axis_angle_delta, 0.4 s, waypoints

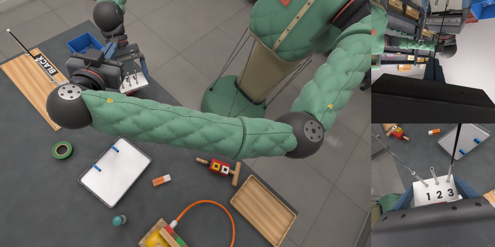R 807 -123 121, 13 69 -71, 98 -19 0, 99. L 847 -119 306, -72 -66 -24, 67 -74 0, 2. Camera 977 265 715, -35 -24 -91, -77 62 13

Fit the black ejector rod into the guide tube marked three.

right position: 0.0 0.0 0.1; rotation: 0.76 0.38 0.53 0.1; gripper: 9.0
left position: 0.0 0.0 -3.0; gripper: 0.0
